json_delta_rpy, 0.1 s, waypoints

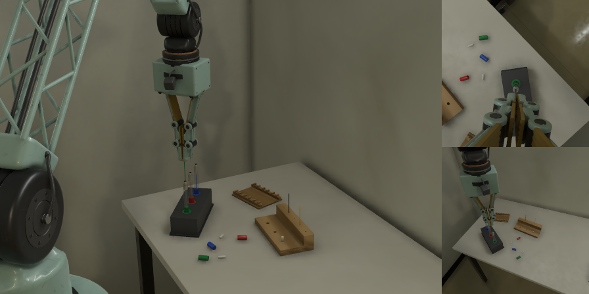R 579 -504 222, -1 1 -100, 79 61 0, 0. Base. Camera -929 69 895, 84 -38 -38, -42 -91 -3

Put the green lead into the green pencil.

{"arm": {"position": {"x": 0.0, "y": 0.0, "z": -25.0}, "rotation": {"roll": -0.4, "pitch": -0.7, "yaw": 0.0}}, "base": {"forward": 0.0, "left": 0.5, "turn_left": 0.0}}
